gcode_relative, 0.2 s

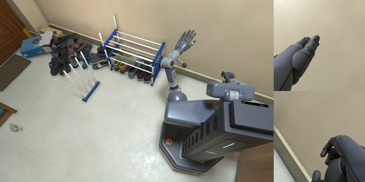R 538 -200 355, 31 11 -94, 90 28 33, 20, tips 17 22 107, 17 71 108, 6 44 74, -10 41 66, -22 39 60. L 557 171 684, 74 -40 -54, -47 26 -84, 29, tips 55 -104 74, 27 -143 97, 4 -153 102, -18 -145 97, -40 -123 85. Base. Camera -363 313 1586, 46 15 -88, 21 -98 -5

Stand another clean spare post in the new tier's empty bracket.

T1 G91 G1 X0.8 Y-3.6 Z-2.9 A-0.1 B0.0 C-0.2 S19.5
T1 M100 (thumb) 0.0 1.0 -0.5
T2 G91 G1 X0.0 Y0.0 Z0.0 A0.0 B0.0 C0.0 S29.4
